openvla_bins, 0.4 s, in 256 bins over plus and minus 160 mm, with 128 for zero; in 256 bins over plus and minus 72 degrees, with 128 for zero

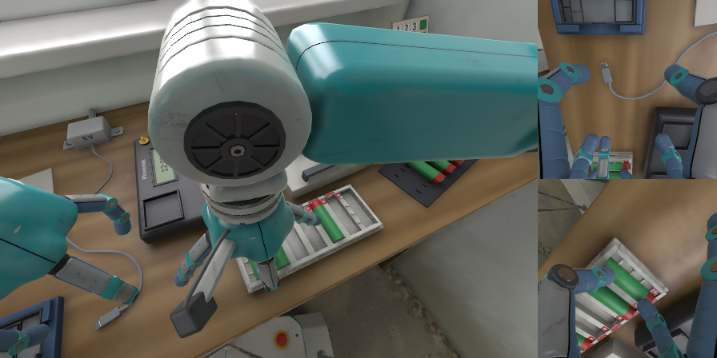R -19 86 288, 0 60 80, -42 -73 54, 34, tips 0 -24 121, 86 0 116, 0 23 121, -88 0 116. L -182 92 229, -1 60 80, -94 -29 20, 91, tips 0 52 123, 52 0 123, 0 -52 123, -52 0 123. Base. Head -7 53. Camera 313, 0 -60 -80

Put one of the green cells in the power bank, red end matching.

140 106 110 128 127 127 102 128 120 130 135 128 123 128 136 130 126 128 126 128 128 128 128 128 128 184 128 128 128 128 128 128 128 128 128 128 128 128 128 128 128 128 128
